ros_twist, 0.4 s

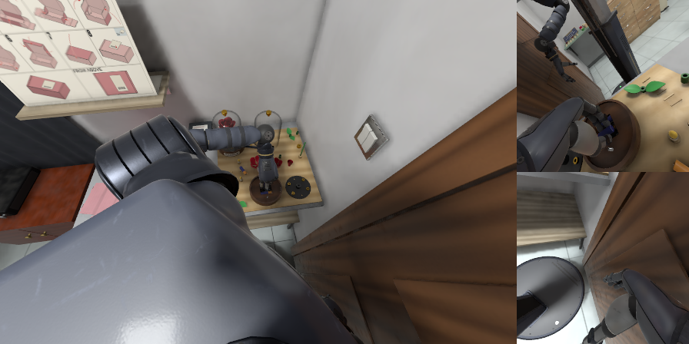R 153 -164 807, -43 0 -90, 89 15 -43, 96, tips 15 -12 123, 21 106 124, 4 106 125, -13 107 122, -28 104 102. L 319 295 860, 0 0 -100, 53 85 0, 10, tips 15 -34 125, 24 -59 125, 6 -59 125, -10 -42 56, -22 -41 51. Base. Head 51 60. Camera 92 52 1537, 31 38 -87, 77 -63 0

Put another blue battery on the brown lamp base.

right_twist: {linear: {x: 0.000, y: 0.000, z: 0.000}, angular: {x: 0.00, y: 0.00, z: 0.00}}
right_gripper: {position: 0.096}
right_thumb: {thumb_x: 0.000, thumb_y: 0.000, thumb_z: 0.000}
right_index: {index_x: 0.000, index_y: 0.000, index_z: 0.000}
right_middle: {middle_x: 0.000, middle_y: 0.000, middle_z: 0.000}
right_ring: {ring_x: 0.000, ring_y: 0.000, ring_z: 0.000}
right_little: {little_x: 0.000, little_y: 0.000, little_z: 0.000}
left_twist: {linear: {x: 0.001, y: 0.001, z: -0.023}, angular: {x: 0.00, y: 0.00, z: 0.00}}
left_gripper: {position: 0.000}
left_thumb: {thumb_x: 0.000, thumb_y: 0.000, thumb_z: 0.000}
left_index: {index_x: 0.000, index_y: 0.000, index_z: 0.000}
left_middle: {middle_x: 0.000, middle_y: 0.000, middle_z: 0.000}
left_ring: {ring_x: 0.000, ring_y: 0.000, ring_z: 0.000}
left_little: {little_x: 0.000, little_y: 0.000, little_z: 0.000}
cmd_vel: {linear: {x: 0.000, y: 0.000}, angular: {z: 0.000}}
head: {pan: 0.00, tilt: 0.00}
